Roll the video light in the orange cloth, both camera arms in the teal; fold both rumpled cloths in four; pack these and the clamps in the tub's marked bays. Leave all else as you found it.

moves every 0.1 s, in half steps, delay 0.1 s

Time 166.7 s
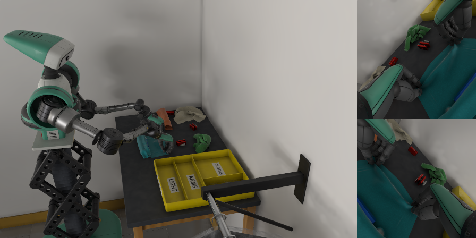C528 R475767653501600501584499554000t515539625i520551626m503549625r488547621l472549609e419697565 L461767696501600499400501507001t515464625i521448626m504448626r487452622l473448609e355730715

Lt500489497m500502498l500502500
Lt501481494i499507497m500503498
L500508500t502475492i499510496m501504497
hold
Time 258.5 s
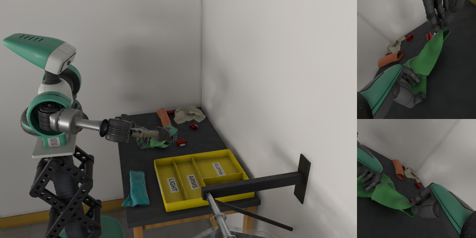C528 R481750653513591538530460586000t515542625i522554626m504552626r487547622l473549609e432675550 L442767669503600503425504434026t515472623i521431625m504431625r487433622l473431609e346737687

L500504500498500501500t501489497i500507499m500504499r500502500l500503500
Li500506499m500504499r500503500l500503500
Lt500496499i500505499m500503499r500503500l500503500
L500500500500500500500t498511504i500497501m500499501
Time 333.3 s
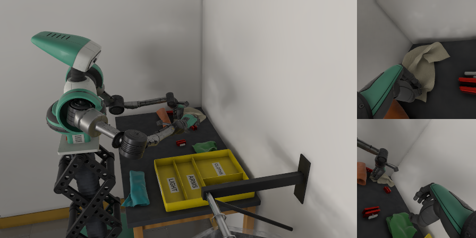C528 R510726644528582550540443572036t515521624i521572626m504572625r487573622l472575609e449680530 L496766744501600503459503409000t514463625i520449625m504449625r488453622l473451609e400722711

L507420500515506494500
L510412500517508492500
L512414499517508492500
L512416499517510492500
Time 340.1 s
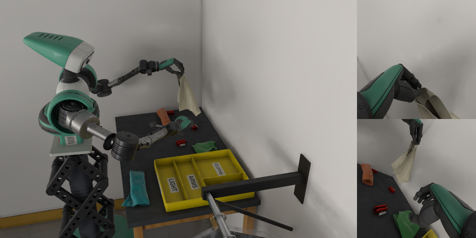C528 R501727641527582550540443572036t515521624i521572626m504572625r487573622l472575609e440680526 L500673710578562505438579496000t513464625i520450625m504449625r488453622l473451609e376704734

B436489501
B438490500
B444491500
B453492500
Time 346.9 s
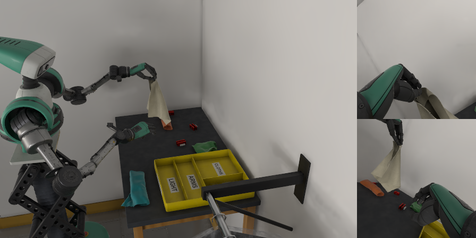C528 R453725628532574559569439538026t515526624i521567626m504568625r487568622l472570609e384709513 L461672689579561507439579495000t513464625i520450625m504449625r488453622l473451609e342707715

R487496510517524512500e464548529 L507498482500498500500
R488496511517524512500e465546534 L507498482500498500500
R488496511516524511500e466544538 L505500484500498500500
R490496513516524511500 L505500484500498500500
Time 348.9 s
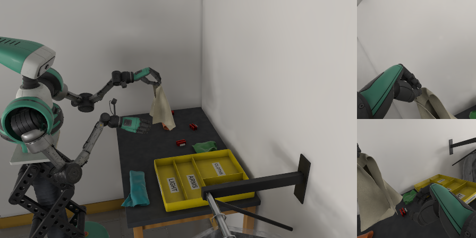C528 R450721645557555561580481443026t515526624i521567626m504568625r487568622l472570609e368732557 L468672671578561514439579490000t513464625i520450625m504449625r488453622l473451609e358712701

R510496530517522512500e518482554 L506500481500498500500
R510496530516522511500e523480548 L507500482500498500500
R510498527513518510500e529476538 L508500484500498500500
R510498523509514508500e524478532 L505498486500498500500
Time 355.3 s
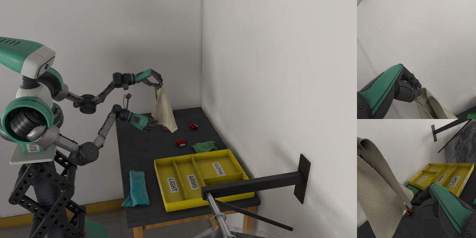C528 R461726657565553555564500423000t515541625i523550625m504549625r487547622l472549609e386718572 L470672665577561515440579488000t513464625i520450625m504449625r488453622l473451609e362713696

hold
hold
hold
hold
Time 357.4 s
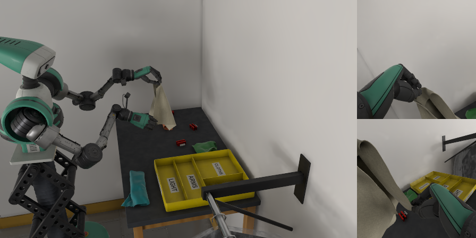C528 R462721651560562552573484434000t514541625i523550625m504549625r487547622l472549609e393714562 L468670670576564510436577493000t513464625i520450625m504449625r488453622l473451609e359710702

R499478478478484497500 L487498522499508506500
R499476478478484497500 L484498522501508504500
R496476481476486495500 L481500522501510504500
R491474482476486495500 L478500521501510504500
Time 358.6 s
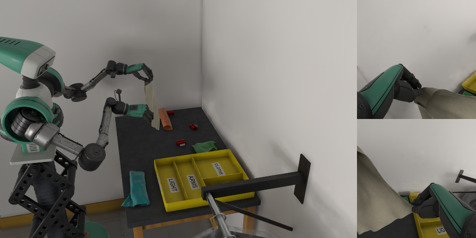C528 R457707639550579534586456475000t514541625i523550625m504550625r487547622l472549609e401705547 L455673682570571496429570507000t513464625i520450625m504449626r488453622l473451609e341703719

R486480488478484497500 L475520514499510506500e456480525
R486480488476484498500 L474520512501508504500e456480521
R486480488476486498500 L474524509501508504500
R487480490478486497500 L474526509501510504500
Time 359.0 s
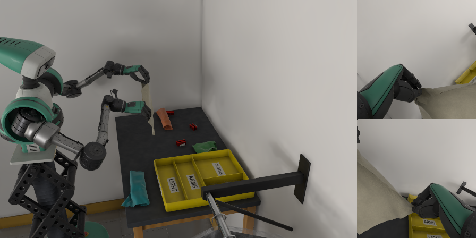C528 R454703636549583526587451492000t513542625i523550625m504550625r487547622l472549609e404702544 L450677684568573491428568511000t513464625i520450625m504449626r488453622l473451609e333699723

R484484492478484497500t504521492 L474530509499510506500
R485484494476484495500 L473528508501510504500
R485484496476484495500 L475528506501510504500
R485486496478486497500 L475530504501510504500
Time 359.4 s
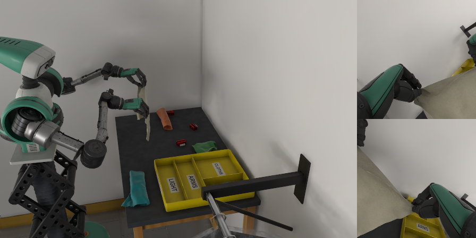C528 R451699634549585517586449510000t513542625i523550625m504550626r487547622l472549609e405697541 L444682686565575487427566517000t513464625i520450625m503449626r488453622l473451609e323695726

R485486496478486497500 L475532504499508506500
R485486496476486498500 L477532502499508506500
R486488498478486497500 L477532502501508504500
R487490500480488497500 L480530503501508504500
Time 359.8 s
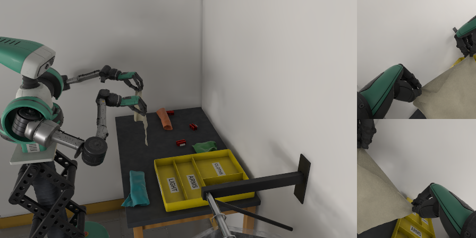C528 R448697633549587508583450527000t513542625i523550625m504551626r487547622l472549609e407693541 L439689687561577483426563521000t513464625i520450625m503449626r488453622l473451609e316692728

R490492500486490498500 L483526500500508503500
R492494499489492498500 L488518501500506503500
R494496499 L493510500
R499498498497498500500 L497504500
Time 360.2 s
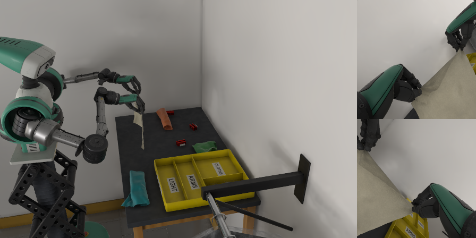C528 R446695633550586502579453538000t513542625i523549625m504551626r487547622l472549609e408691541 L435694687559579480426562525000t513464625i520450625m503449626r488453622l473451609e311690728

hold
hold
hold
hold
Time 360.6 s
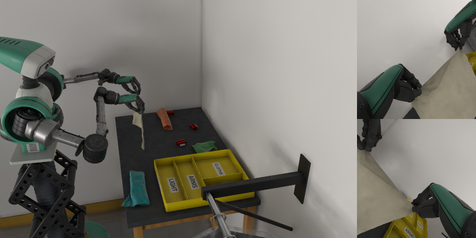C528 R446695633550586502579453539000t513542625i523549625m504551626r487547622l472549609e408691540 L435695687558579480425561525000t513464625i520450625m503449626r488453622l473451609e311691728

hold
hold
hold
hold
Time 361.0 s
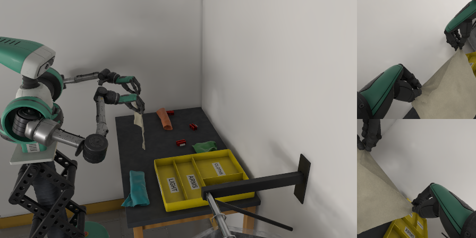C528 R446695633550586502579453539000t513542625i523549625m504551626r487547622l472549609e408691540 L435695687558579480425561525000t513464625i520450625m503449626r488453622l473451609e311691728

hold
hold
hold
R484504499501498502500 L486508495501498502500
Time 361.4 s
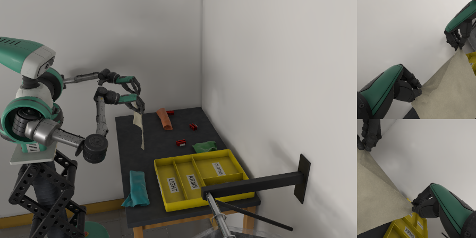C528 R446695633550586502579453539000t513542625i523549625m504551626r487547622l472549609e408691540 L435695687558579480425561525000t513464625i520450625m503449626r488453622l473451609e311691728

R469510496501496502500 L473518490
R462516493503496500500 L465530486502496503500
R464522492504494502500 L465534486502496503500
R478528497e494510479 L480540490502496506500
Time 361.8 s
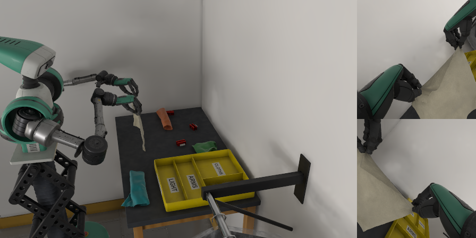C528 R441697632550587504578453540000t513542625i523549625m504551626r487547622l472549609e407692539 L431698685558580482424561524000t513464625i520450625m503449626r488453622l473451609e307695725

R497532500502496503500 L498542497502496506500
R518538504500496503500 L520544503503496508500
R529542506 L530544507503496508500
R535542506498498501500 L536544508502496509500
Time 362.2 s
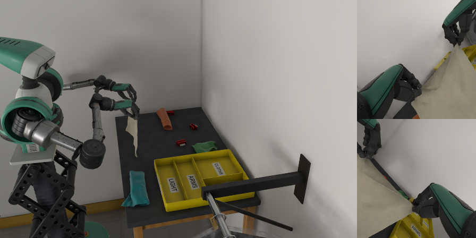C528 R440703632548587507578454542000t513542625i523549625m504551626r487547622l472549609e406695536 L429707684555582485421557523000t513464625i520450625m503449626r488453622l473451609e306699723

R536542508500498503500 L538544507502496509500
R536542508 L538540507502498506500
R535540506500496503500 L535540506502500506500
R536538505501496504500 L536540508502500506500
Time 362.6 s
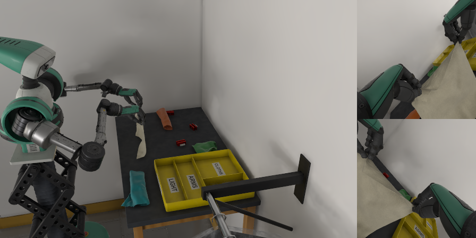C528 R447712634547588506578455544000t513542625i523549625m504551626r487547622l472549609e404697535 L437716686550585487418552522000t513463625i520450625m503449626r488453622l473451609e313700724

R536536505501496504500 L536538508502500506500
R538536507e501500502 L538536507502500506500
R539536508500496503500 L538536507500500507500
R539536508501496504500 L539536508500498507500
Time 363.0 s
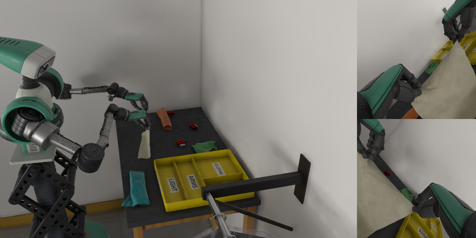C528 R453719635544589507578457545000t513542625i523549625m504551626r487547622l472549609e404698535 L443723687547587488416549523000t513463625i520450625m503449626r488453622l473451609e321704722

R538536507501496504500 L539538508502498506500
R538536507501496504500 L538538507502500506500
R538536507501496504500 L538536507502500506500
R538536507502496503500 L538536507502500506500
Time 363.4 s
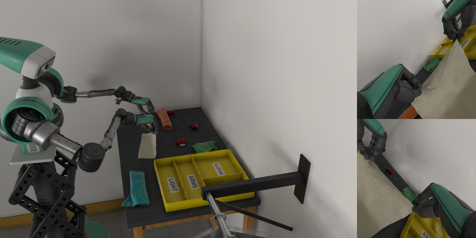C528 R462728637541591509578460548000t513542625i523549625m504551626r487547622l472549609e404699537 L452732689542590489413544523000t513463625i520450625m503449626r488453622l473451609e329708719

R538534507502496503500 L538536507502500506500
R535532506502496503500 L536532508502500506500
R532528506500496503500 L532528506
R526522505500498503500 L525524504502500503500
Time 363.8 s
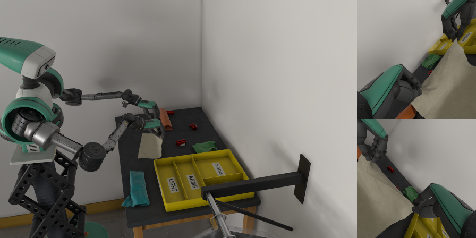C528 R470735638538592511578462549000t513542625i523549625m504551626r487547622l472549609e404700540 L460739690538592490411539524000t513463625i520450625m503449626r488453622l473451609e337710715

R520514503501498502500 L518518504
R511506502 L510510503
hold
R498500501
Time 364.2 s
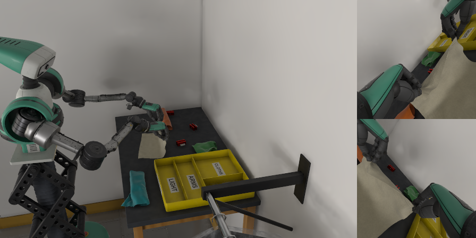C528 R474739639537592512578463551000t513542625i523549625m504551626r487547622l472549609e404700542 L464743691536593491411538524000t513463625i520450625m503449626r488453622l473451609e342711713

hold
L500498500
hold
L503500500
R491498502498502501500 L511506504500502503500
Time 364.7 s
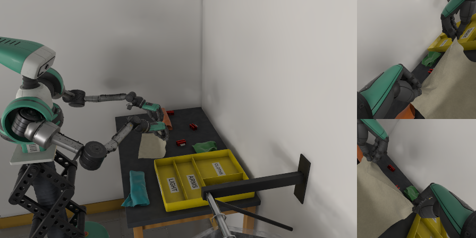C528 R474739639537592512578463551000t513542625i523549625m504551626r487547622l472549609e404700542 L464743691537593491411538524000t513463625i520450625m503449626r488453622l473451609e342711713

R482500503497502502500e501494502 L520510507500506507500
R474500505498504504500e501496502 L524514509501508512500
R469502506496506505500 L520516510501510512500
R464508505498504507500 L506514508503512510500
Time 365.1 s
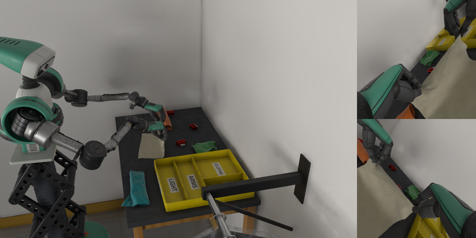C528 R471738640536593510579464550000t513542625i523549625m504551626r487547622l472549609e404699542 L467745692532594490410534527000t513463625i520450625m503449626r488453622l473451609e347709711

R461508504499504506500 L492508506503510508500
R460510500499504506500 L480506503504510505500
R460512500499504506500 L476504501501508504500
R461516502 L473504500502508506500
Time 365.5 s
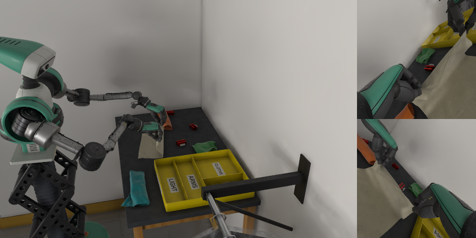C528 R463741641532594508582468547000t513542625i523549625m504551626r487547622l472549609e403702542 L466748694526596490410528535000t513463625i520450625m503449626r488453622l473451609e349708711

R464518502499502506500 L473506500502508506500
R464520502500504507500 L474510499502510506500
R466518501500504507500 L477510502502510506500
R466522501499504506500 L478512501505510506500
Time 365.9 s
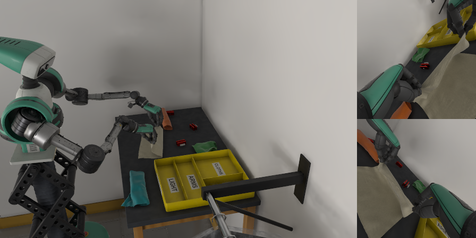C528 R456744641529595508584471545000t513543625i523549625m504551626r487547622l472549609e401705542 L461749694522597490412524540000t513463625i520450625m503449626r488453622l473451609e346708713

R466524501499504506500e496508501 L478516501505508506500
R466526501500504507500 L477520500503508508500
R470526500500504507500 L478520501502508506500
R473528500500504507500 L478518501503510508500
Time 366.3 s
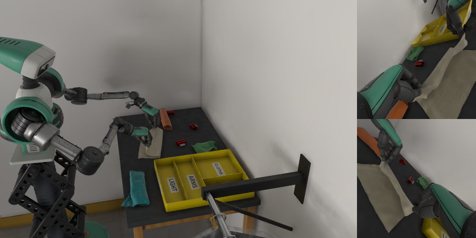C528 R449749641525597507587475543000t513543625i523550625m504551626r487547622l472549609e400707542 L456753694517598491413519546000t513463625i520450625m503449626r488453622l473451609e345707714

R476528501500504507500 L481518502503510508500
R478530501500502510500 L486518501505510506500
R483528500500502510500 L487518500504510505500
R487522500500504507500 L489514498504508505500
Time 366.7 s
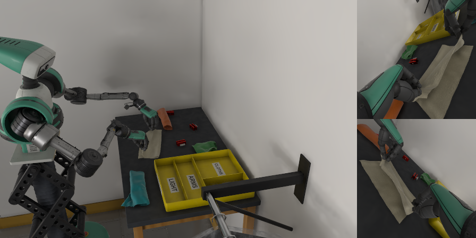C528 R443755641520598507589479541000t513543625i523550625m504551626r487547622l472549609e398710543 L452757694511599493416513552000t513463625i520450625m503449626r488453622l473451609e344707714

R490516500501504504500 L490510500
R496510501 L496506501502502503500
L498502501
hold
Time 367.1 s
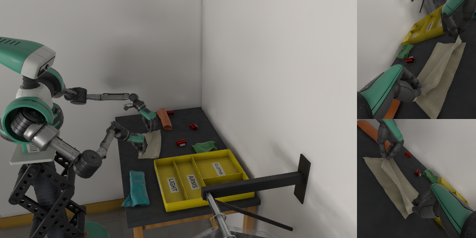C528 R441759642516598507591483539000t513543625i523550625m504551626r487547622l472549609e396712544 L450759694509599494418510556000t513463625i520450625m503449626r488453622l473451609e345708714

hold
R494500499500498503500 L499502498500502500500
R488504501498496504500 L495504496501504502500
R486508501498496507500 L492508496501506502500
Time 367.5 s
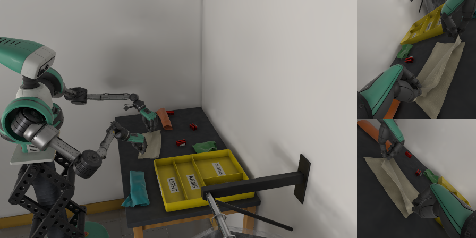C528 R441759642515599507590484540000t513543625i523550625m504551626r487547622l472549609e396712544 L450759694508600494418510557000t513463625i520450625m503449626r488453622l473451609e345707714

R484510502496496508500 L492510496502506503500
R486512501496496508500 L493514498502506503500
R488514501496494508500 L493516498502506503500
R492518499496494508500 L493518498504504505500
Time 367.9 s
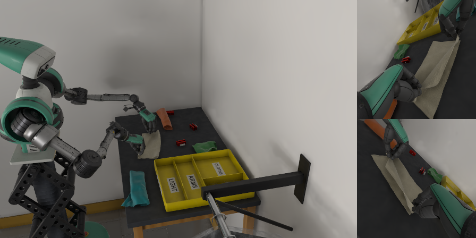C528 R438762642510599504590489543000t513543625i523550625m504552626r487547622l472549609e396712544 L448762694506600496421507560000t513463625i520450625m503449626r488453622l473451609e345708714

R494518499498496507500 L493518498504504505500
R494516499499498506500 L496514498502504503500
R497512500498498504500 L497512500
hold
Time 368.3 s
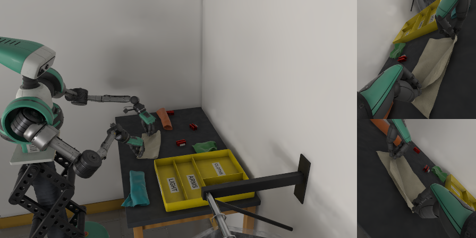C528 R436765642505600503589494545000t513543624i523550625m504552626r487547622l472549609e396712544 L447765693503600497422504563000t513463625i520450625m503449626r488453622l473451609e346708713

R500502500
hold
hold
L500492500502500503500
L500484500504498505500
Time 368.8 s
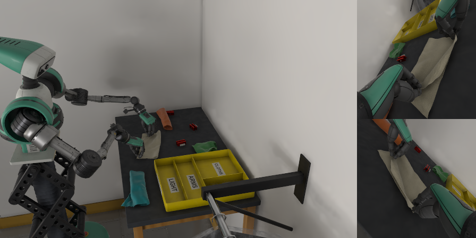C528 R436766642505600502589495546000t513543624i523550625m504552626r487547622l472549609e396712545 L447766693503600497422504563000t513463625i520450625m503449626r488453622l473451609e346709713

L499478498505496506500
L496476498505496506500
L494474499506496508500
L492476499507494510500
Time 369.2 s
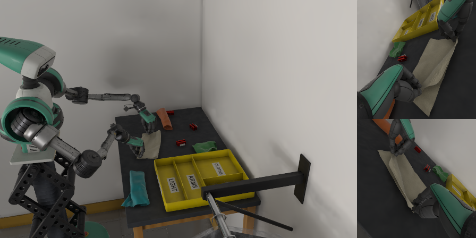C528 R436766642505600502589495546000t513543624i523550625m504552626r487547622l472549609e396712545 L447761693499600501421498561000t513463625i520450625m503449626r488453622l473451609e347707714

L489478498508494511500
L484482499508496511500
L486488501507496510500
L488492501506496508500
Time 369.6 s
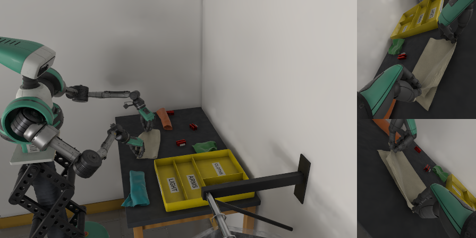C528 R436766642505600502589495546000t513543624i523550625m504552626r487547622l472549609e396712545 L444758693491599506419489558000t513463625i520450625m503449626r488453622l473451609e347705715

L493494500
hold
hold
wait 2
L503504498502500503500
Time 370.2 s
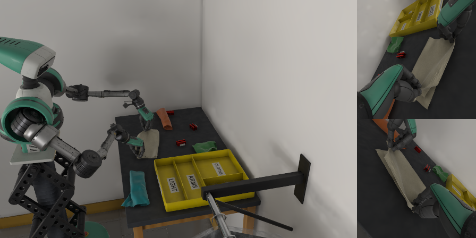C528 R436766642505600502589495546000t513543624i523550625m504552626r487547622l472549609e396712545 L442757694488599508419486556000t513463625i520450625m503449626r488453622l473451609e347704716

L505508496503500508500
L509512496506500511500
L509514496508500511500
L511514494507502510500
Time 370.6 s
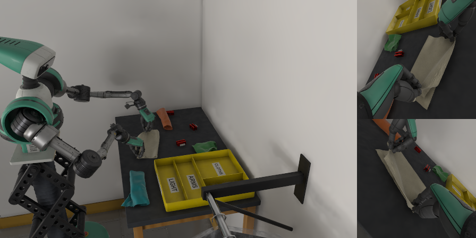C528 R436766642505600502589495546000t513543624i523550625m504552626r487547622l472549609e396712545 L444759693483598511419480556000t513463625i520450625m503449626r488453622l473451609e350704714

L511514494506502508500
L512514496505500506500
L511514494504500505500
L512514496504500505500
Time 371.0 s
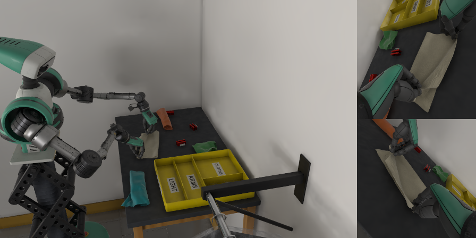C528 R436766642505600502589495546000t513543624i523550625m504552626r487547622l472549609e396712545 L446762692478596515421473555000t513463625i520450625m503449626r488453622l473451609e356704711

L512512496504500505500
L510508497
L508508497502500503500
hold
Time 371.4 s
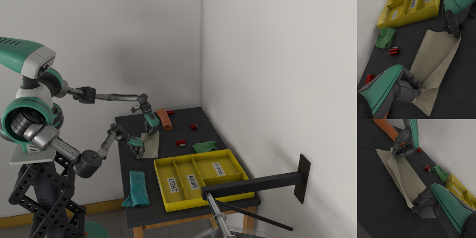C528 R436766642505600502589495546000t513543624i523550625m504552626r487547622l472549609e396712545 L448764692475595517422470555000t513463625i520450625m503449626r488453622l473451609e359704708

hold
hold
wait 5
L498500501494502492500
L497504502489504486500
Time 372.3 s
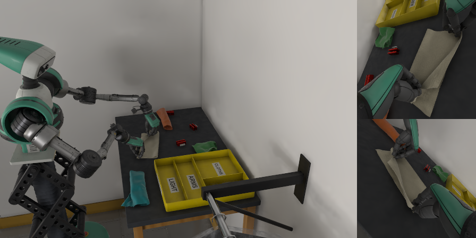C528 R436766642505600502589495546000t513543624i523550625m504552626r487547622l472549609e396712545 L448764692474595517422469555000t513463625i520450625m503449626r488453622l473451609e361704707

L495506504487504480500
L495504504487504480500
L495504504486504481500e466506518
L495506504486504481500
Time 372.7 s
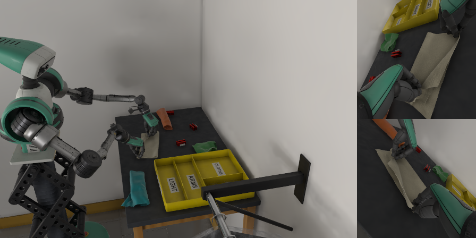C528 R436766642505600502589495546000t513543624i523550625m504552626r487547622l472549609e396712545 L448765692487599510421483559000t513463625i520450625m503449626r488453622l473451609e354706710

L495508504486504481500
L495506504487504482500
L498502504492504489500
hold
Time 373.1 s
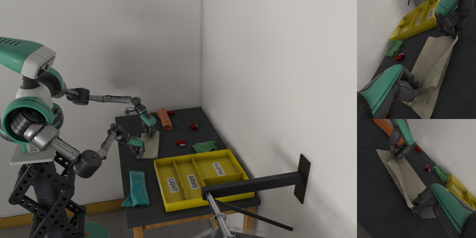C528 R436766642505600502589495546000t513543624i523550625m504552626r487547622l472549609e396712545 L447767692499600500421499562000t513463625i520450625m503449626r488453622l473451609e348708712

hold
hold
L499500498
L499502498
hold
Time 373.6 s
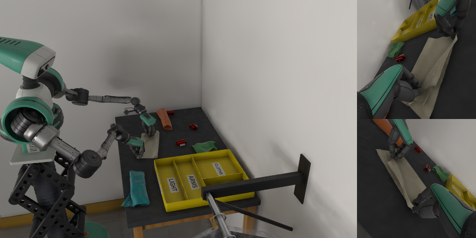C528 R436766642505600502589495546000t513543624i523550625m504552626r487547622l472549609e396712545 L448767692501600499422502563000t513463625i520450625m503449626r488453622l473451609e347708712

L500504500
hold
hold
hold
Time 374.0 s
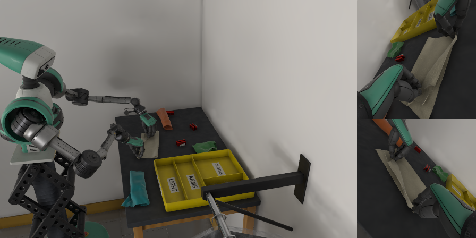C528 R436766642505600502589495546000t513543624i523550625m504552626r487547622l472549609e396712545 L448767692501600499422502563000t513463625i520450625m503449626r488453622l473451609e347708712

Lt504480493i500511496
L497500502t503489496i501503499m501499499r499493501l498494501
L495500504t502505499i501488501m500487500r499483501l498485501
L494500505t502516500i501479501m500478501r499475500l500476500
L494498505t501520500i500477499m500483499r500480499l501480499
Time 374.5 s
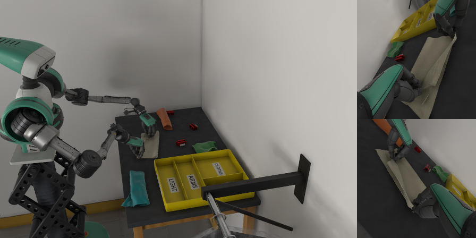C528 R436766642505600502589495546000t513543624i523550625m504552626r487547622l472549609e396712545 L447767692501600499422502563001t514462624i521448626m504445626r487446622l471444610e347708712

L494498505t500513500i500486499m500489499r501488499
L495498504t500505500l501495499
L495500504
L494500505
